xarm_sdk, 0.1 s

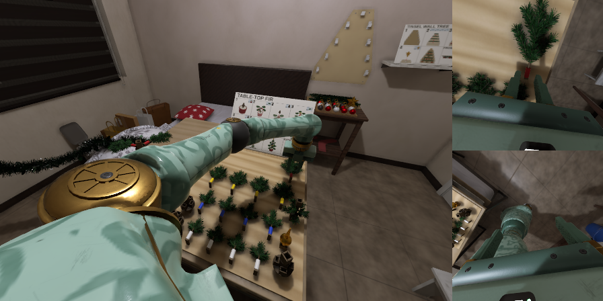R 338 -235 367, 0 0 -100, 0 -100 0, 110. L 646 372 79, 6 3 -100, 59 -81 1, 28. Base. Head 59 36. Camera 134 75 553, 42 69 -59, 85 -52 0
right.set_servo_cartesian([338.0, -235.0, 367.0, 180.0, 0.2, 0.1])
right.set_gripper_position(850)
left.set_servo_cartesian([646.3, 371.9, 79.0, 179.4, -3.5, 36.1])
left.set_gripper_position(220)
base.move(0.0, 0.0, 0.0)
head.move(58.7, 36.1)

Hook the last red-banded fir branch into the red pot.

right.set_servo_cartesian([337.8, -235.0, 367.0, 180.0, 0.2, 0.1])
left.set_servo_cartesian([647.2, 372.7, 73.4, 179.3, -3.7, 36.2])
